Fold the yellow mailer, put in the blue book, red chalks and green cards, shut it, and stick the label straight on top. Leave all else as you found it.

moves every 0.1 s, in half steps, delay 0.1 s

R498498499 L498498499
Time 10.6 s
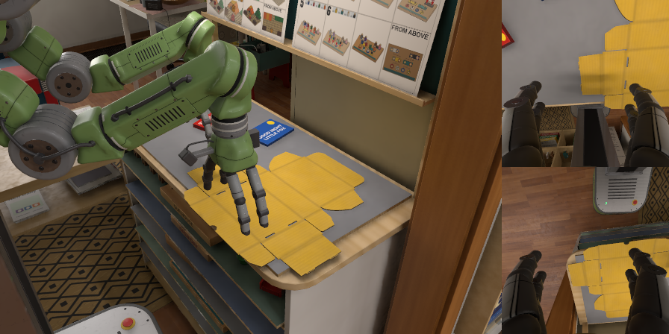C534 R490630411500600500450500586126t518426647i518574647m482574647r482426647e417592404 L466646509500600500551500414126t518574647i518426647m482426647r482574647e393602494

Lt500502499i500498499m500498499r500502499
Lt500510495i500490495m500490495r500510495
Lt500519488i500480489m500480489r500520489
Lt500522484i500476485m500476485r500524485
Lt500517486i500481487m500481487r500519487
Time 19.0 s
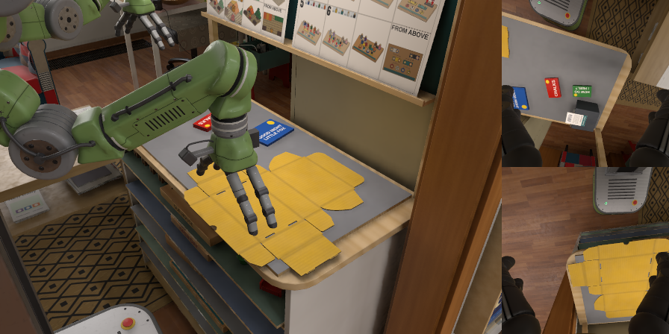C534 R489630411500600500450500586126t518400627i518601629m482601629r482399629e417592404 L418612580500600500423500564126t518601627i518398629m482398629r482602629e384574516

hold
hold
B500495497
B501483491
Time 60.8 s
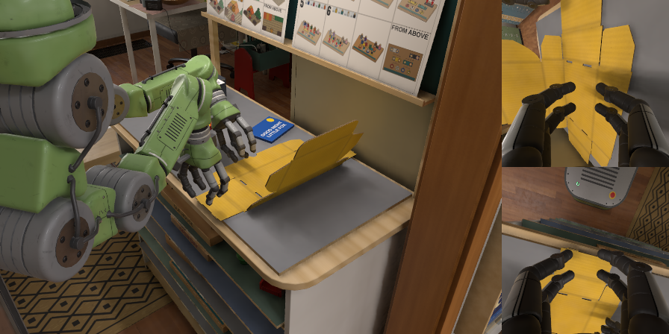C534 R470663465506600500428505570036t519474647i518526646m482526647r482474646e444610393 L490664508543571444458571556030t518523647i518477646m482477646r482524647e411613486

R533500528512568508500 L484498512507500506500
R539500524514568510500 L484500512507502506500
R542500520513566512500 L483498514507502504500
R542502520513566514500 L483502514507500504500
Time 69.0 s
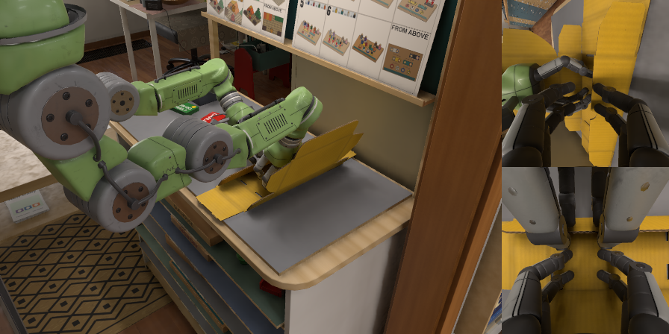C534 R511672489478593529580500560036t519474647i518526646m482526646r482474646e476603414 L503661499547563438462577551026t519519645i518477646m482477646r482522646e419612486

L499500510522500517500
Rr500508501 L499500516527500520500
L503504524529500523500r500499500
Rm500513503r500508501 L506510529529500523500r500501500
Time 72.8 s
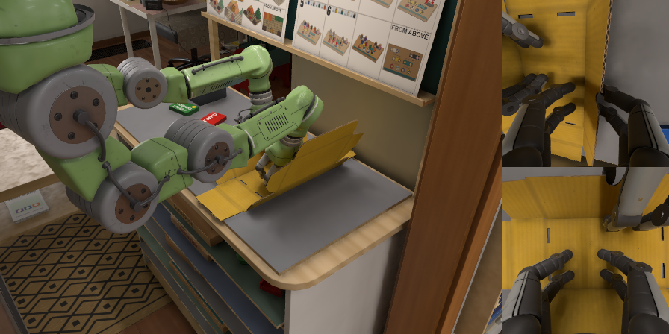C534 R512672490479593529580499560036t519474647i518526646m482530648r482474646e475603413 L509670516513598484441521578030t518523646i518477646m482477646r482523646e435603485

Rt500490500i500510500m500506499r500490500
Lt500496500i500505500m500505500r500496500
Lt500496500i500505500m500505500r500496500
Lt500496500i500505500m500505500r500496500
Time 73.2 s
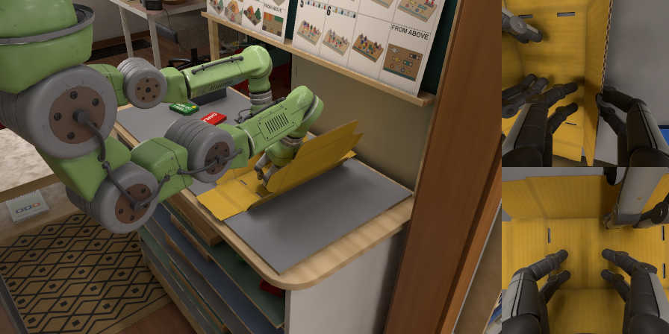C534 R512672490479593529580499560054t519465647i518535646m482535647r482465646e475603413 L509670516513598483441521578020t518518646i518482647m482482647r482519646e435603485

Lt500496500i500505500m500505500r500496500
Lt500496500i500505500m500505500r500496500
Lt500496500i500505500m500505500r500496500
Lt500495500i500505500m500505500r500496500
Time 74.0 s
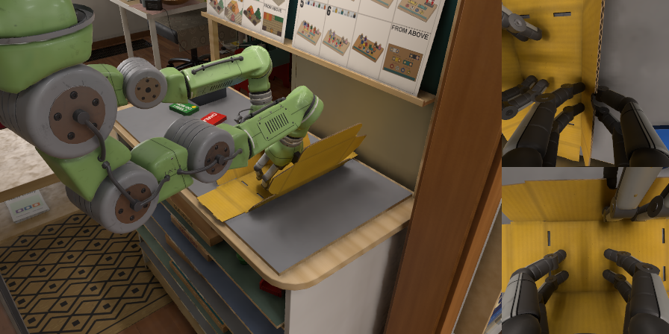C534 R512672490479593529580499560055t519464647i518536646m482536646r482464646e475603413 L509670516513598483441521578003t518512647i518493647m482493647r482511647e435603485

R488506499499500502500e499514502 Lt500487495i500516491m500516491r500484492e503496503
R483500501498502501500e495514503 Lt500475487i500532478m500532478r500468480
R482486503e494502505 Lt500468479i500542465m500542465r500458467
R484472506498502499500e494492505 Li500540468m500540468r500459469
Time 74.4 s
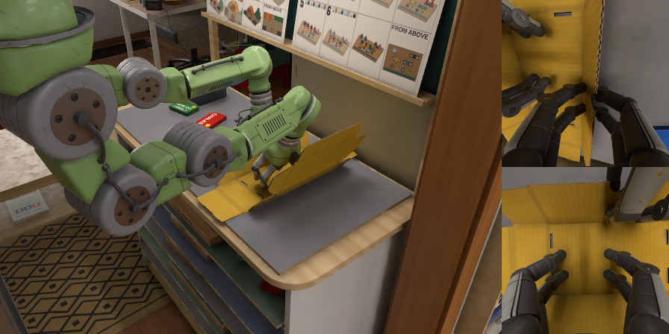C534 R510671490479593528581501559056t519464647i518536646m482536646r482464646e473605413 L509670516513598483441521578000t518508646i518496645m482496645r482508645e435602485

R487462509498504499500
R486470498496504501500 L496498493t500471481r500460470
R483482480494506500500 L493498481
R479492458492506498500 L486500463500498500500
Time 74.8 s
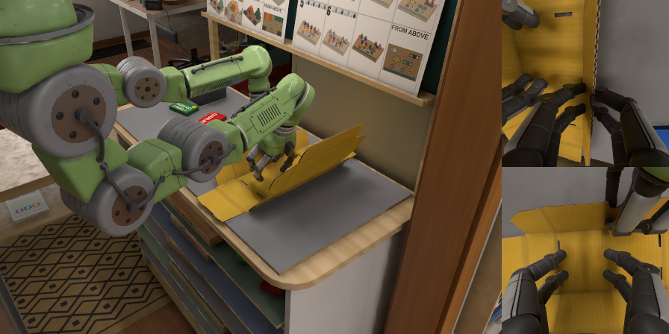C534 R507666489480594527583502556056t519464647i518536646m482536646r482464646e471603412 L509670514513598483441521578000t518508645i518495645m482496645r482508645e434603484

R474496440492506498500 L479498444500496500500
R471496429490504497500 L473498436500488500500
R471494427485500496500 L467498441502476501500
R474494430483496493500 L467500447501468502500
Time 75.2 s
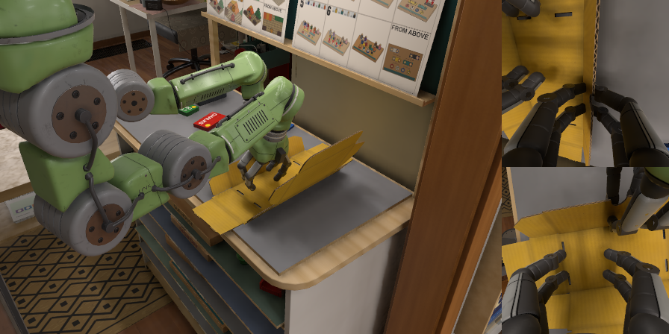C534 R502665476484596521584503553056t519464647i518536646m482536646r482464646e463605403 L504670503514598485434520572000t518508645i518496645m482496645r482508645e426609476

R478496431484496491500 L468502451499464502500e459528463
R483498430486496490500e469518464 L470502452499462502500
R487496430488496490500e470532460 L472500452501462502500e476514481
R492498427492498491500e470530458 L474498453501464502500
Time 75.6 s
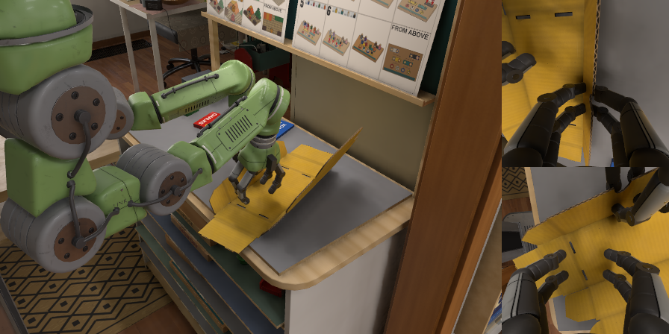C534 R499664461490599512583502555056t519464647i518536646m482536646r482464646e456608394 L498670493516598490417519552000t518508646i518496645m482496645r482508645e417614468

R498500429496500493500e471530456 L476498453501464502500e480500484
R502500428498500491500 L477500456503462505500e476502474
R508500429500500492500 L481500457502462507500
R514500431504502493500 L484500460500464506500
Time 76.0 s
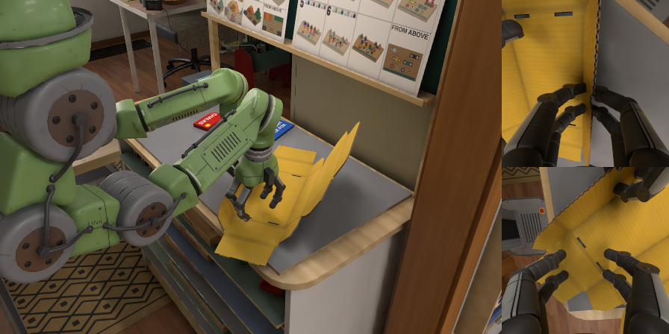C534 R500664446497599511583497555056t519464647i518536646m482536646r482464646e450613384 L494670484515599496405516528000t518508646i518496645m482496645r482508645e411614462

R521502433508504494500 L487500465500464506500
R529500437511502497500 L490500468502462507500t500470480m500539470
R535500445513502499500 L492500469500462506500
R541500453512500501500 L496500472500462508500
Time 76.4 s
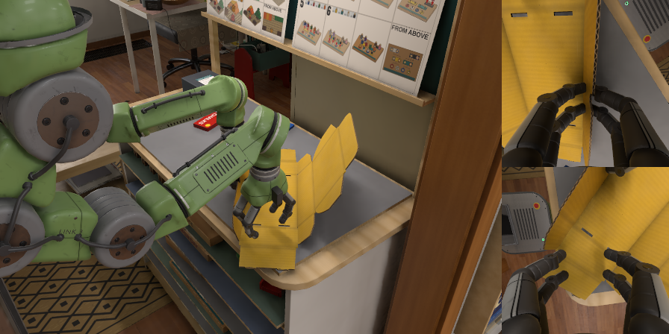C534 R506664434499598519584490553056t519464647i518536646m482536646r482464646e445615377 L492670477512599500401512502000t518508645i518496645m482496645r482508645e410613459

R547502461511498505500 L497500476500464508500
R551502469512498510500 L500498477500464508500
R551502473509498511500 L502498480497462510500
R550504477509496511500 L504500480497462510500
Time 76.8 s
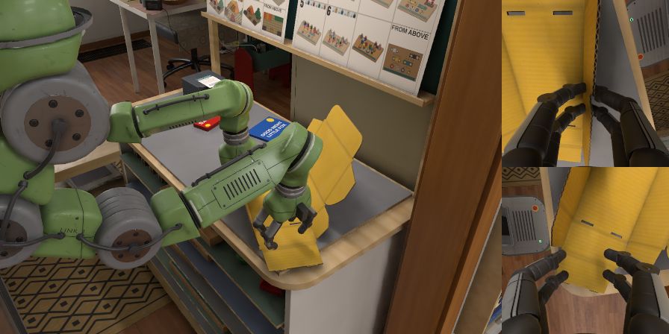C534 R516664427492596527584491554056t519464647i518536646m482536646r482464646e452614378 L492670472505600501403505475000t518508645i518496645m482496645r482508645e413610458

R552504480509494513500 L504500480497462510500
R547504482507496512500 L504500480495466509500
R537502488505498512500 L504500485495474509500
R517508490504502509500 L503500490496482507500
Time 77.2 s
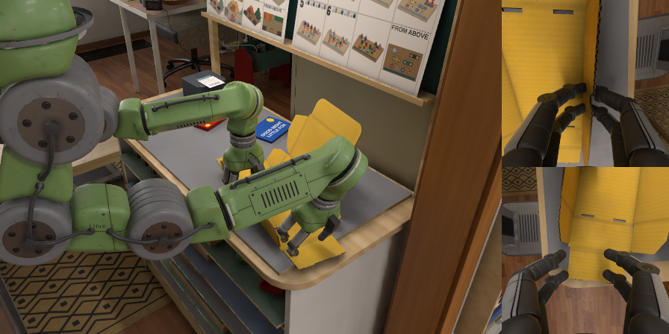C534 R526666424482593532583497556056t519464647i518536646m482536646r482464646e464612380 L493670468498600499412498453000t518508646i518496645m482495645r482508645e418607457

R492516491502508507500
R474524495503510505500
R474520497503508503500
R482514497501506502500
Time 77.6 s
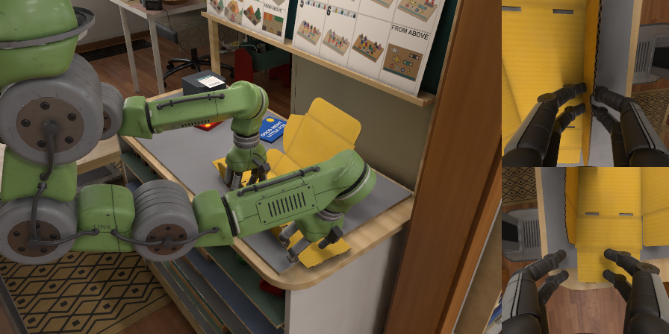C534 R524670423480592535586499551056t519464647i518536646m482536646r482464646e462614379 L493670467497600498413497450000t518508646i518496645m482496645r482508645e419606457

hold
hold
hold
hold
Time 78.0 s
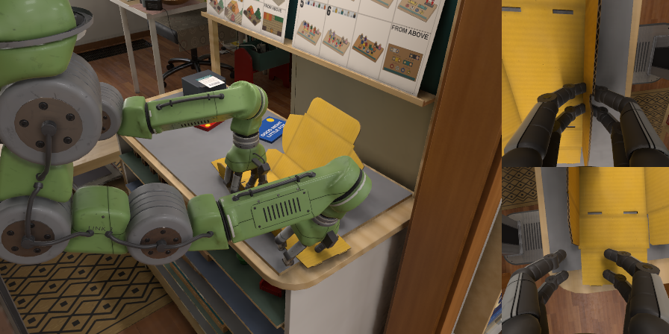C534 R523671422480591535587500550056t519464647i518536646m482536646r482464646e462614379 L493670467497600498413496450000t518508646i518496645m482496645r482508645e419606457

R498498501
hold
R497498503
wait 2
Lt500470479i500539470
hold
R498498501
R496498507
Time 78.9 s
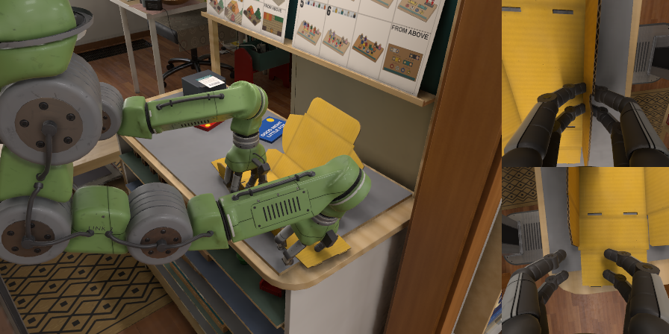C534 R523670423480591535587500550056t519464647i518536646m482536646r482464646e461614379 L493670467497600498413496450000t518508645i518496645m482496645r482508645e419606457

R493500517
R488502526
R486502533500502500500
R504500537
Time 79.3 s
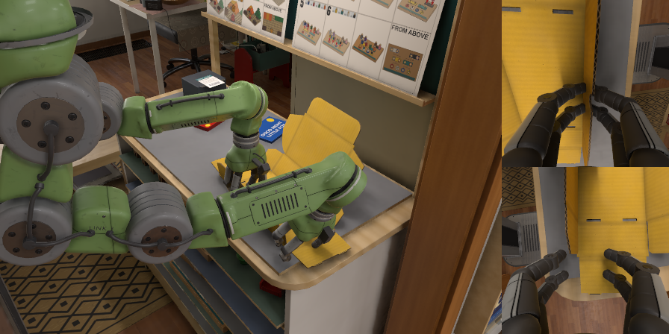C534 R521671428480591535587500550056t519464647i518536646m482536646r482464646e461614380 L493670467497600498413496450000t518508645i518496645m482496645r482508645e419606457

R525498534
R538496534
R537498538
R523496544499500502500
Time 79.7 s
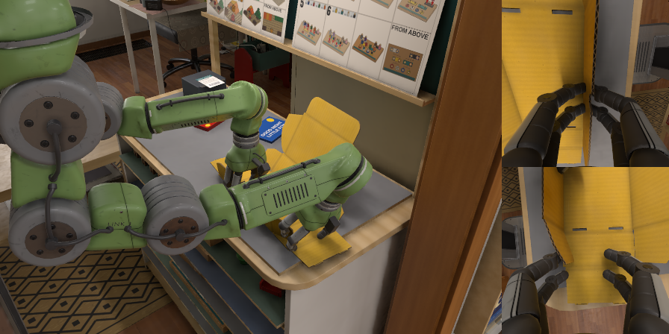C534 R528671435479591535587501550057t519463647i518536646m482536646r482464646e469613384 L494670468497600498413497450000t518507645i518495645m482496645r482508645e419606457

R507496548496500505500
R489496551496500507500
R476496547496502507500t500502499
R465498542496502507500t500501500
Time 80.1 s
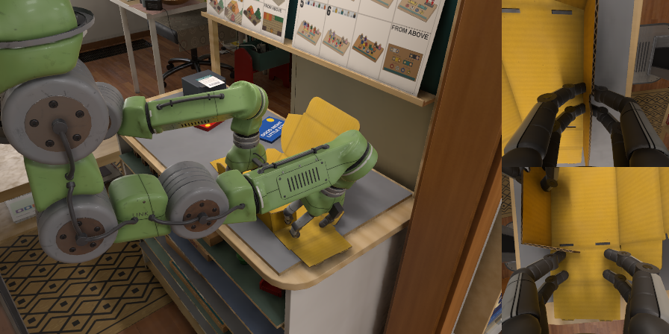C534 R527671445474591532587507550055t518465646i518536646m482536646r482464646e474610390 L494670468497600498413497450000t518507645i518495645m482496645r482508645e419606457

R458498538495500509500e497500518 Le504498501
R453500532494500513500e499498518
R458502523494500513500e498496514 Le502504501
R493498496499500502500
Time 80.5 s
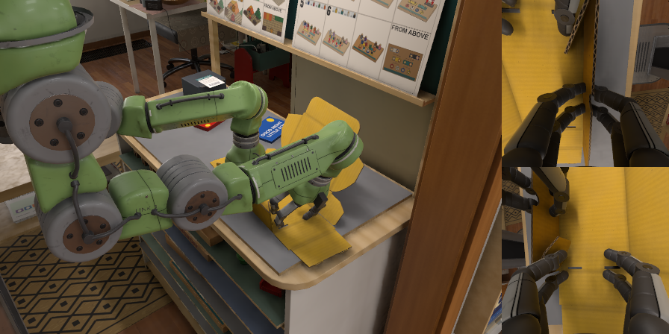C534 R518671452468590528586515549054t518466646i518536646m482536646r482465646e473610393 L493670468497600498413497450000t518507645i518495645m482496645r482508645e419606457

R533496464505500491500t500498500
R556494443506500485500
R561492439505500483500
R560490443497500480500
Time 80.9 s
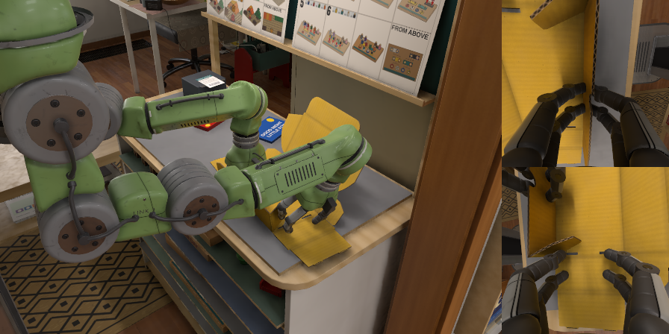C534 R528670443475592532587506549056t518464646i518536646m482536646r482464646e474611389 L493670468497600498413497450000t518507645i518495645m482496645r482508645e419606457

R559490446487498482500
R553492455473498484500
R547494466468500487500
R554508495476500491500
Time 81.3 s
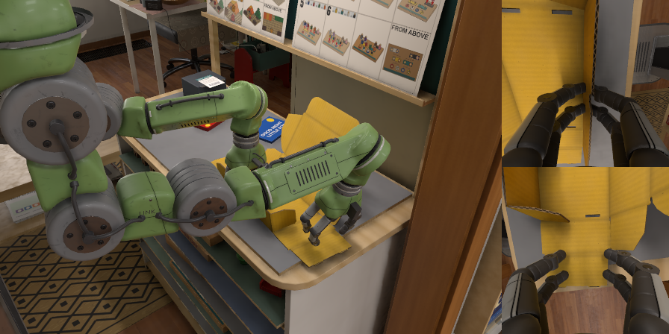C534 R540669433486597518587504550056t518464646i518536646m482536646r482464646e478609390 L493670468497600498413497450000t518507645i518495645m482496645r482508645e419606457

R557524525
R527522550
R486510556
R457494533
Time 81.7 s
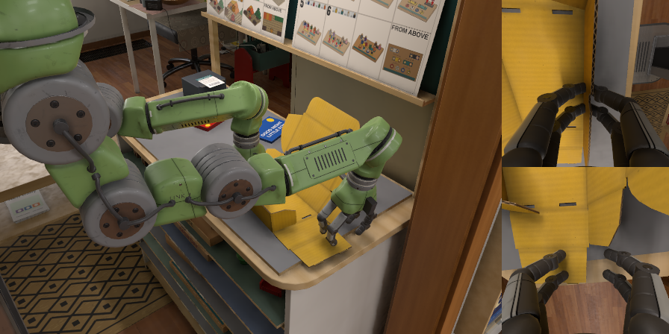C534 R546673440487598513587505549056t518464646i518536646m482536646r482464646e485607397 L494670468497600498413496450000t518507645i518495645m482496645r482508645e419606457

R448482500e456518487
R446478484
R446482486
R448486500498500499500 Lt500469479m500539471r500461471
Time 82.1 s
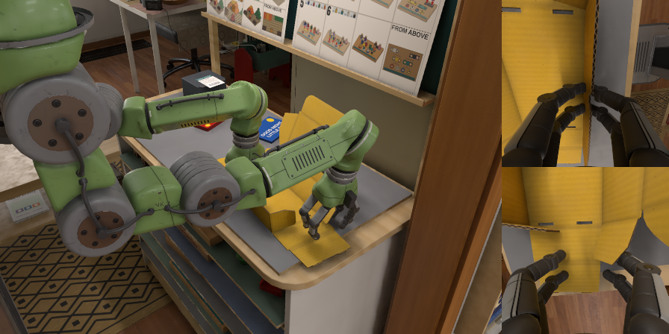C534 R535669439488598513587504549058t518464646i518538646m482536646r482464646e475610393 L493670468497600498413496450000t518508645i518496645m482496645r482508645e419606457

R449488517494500498500i500497500
R460488536490498497500
R473492549489498495500i500496500
R484498556489498495500i500497501
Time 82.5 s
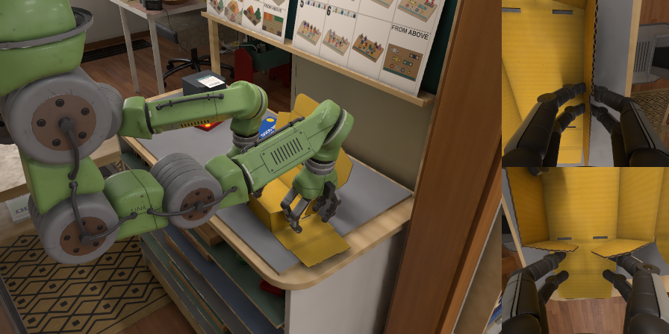C534 R528667445492599508587504549056t518464646i518535646m482536646r482464646e470609395 L493670468497600498413497450000t518507645i518495645m482496645r482508645e419606457

R490504557489500495500i500499501
R495508559489500495500
R498512551492498493500
R496504505510500501500i500501500
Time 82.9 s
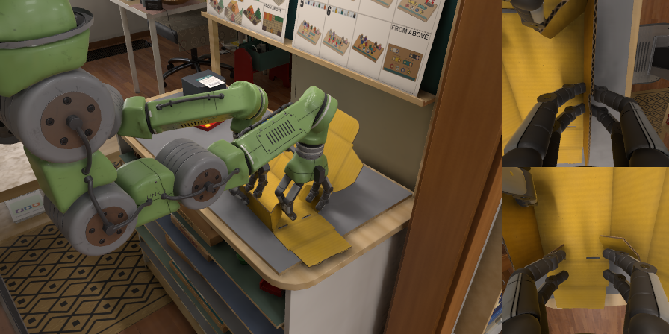C534 R527669456495600500587504549054t518464646i518534647m482536646r482464646e473607404 L493670468497600498413497450000t518507645i518495645m482496645r482508645e419606457

R495492453531500509500t500501500i500502500
R508488421542500514500
R522494417543500519500i500502500
R532502426543502523500
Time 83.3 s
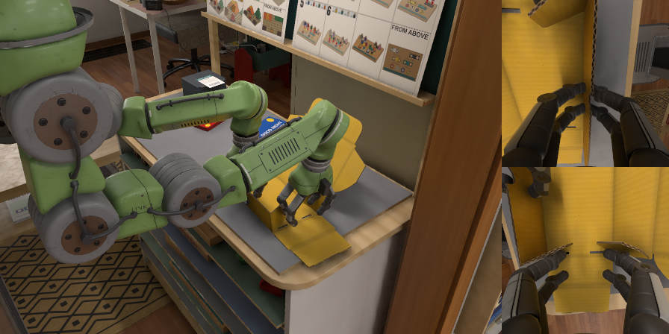C534 R528667445486596524587500550055t518464646i518535647m482536646r482464646e470611391 L493670467497600498413497450000t518507645i518495645m482496645r482508645e419606457

R533504437543500525500 L499500502
R527504450536500519500
R519500462527500514500t500499500
R509500478514500508500
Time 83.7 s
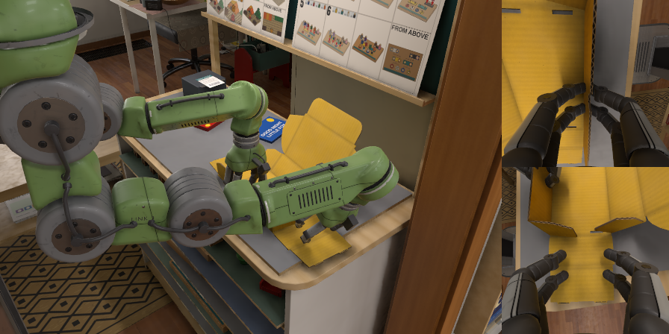C534 R534668435472583548587500550055t518464646i518536647m482536646r482464646e477611383 L493670468497600498413496450000t518507645i518495645m482496645r482508645e419606457

hold
hold
hold
R498500499502500501500t500495500i500505499m500505500r500495500
